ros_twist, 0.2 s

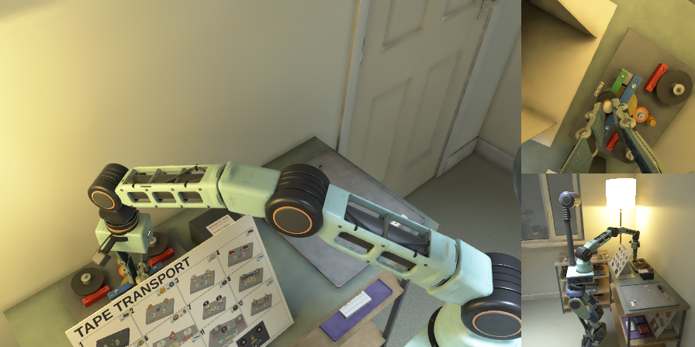R 599 380 131, 1 0 -100, 72 69 1, 15. Base. Camera -59 577 1056, 55 -46 -70, -65 -76 0

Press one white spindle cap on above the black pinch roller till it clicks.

twist: {linear: {x: 0.000, y: 0.000, z: -0.016}, angular: {x: 0.00, y: 0.00, z: 0.00}}
gripper: {position: 0.009}
cmd_vel: {linear: {x: 0.000, y: 0.000}, angular: {z: 0.00}}
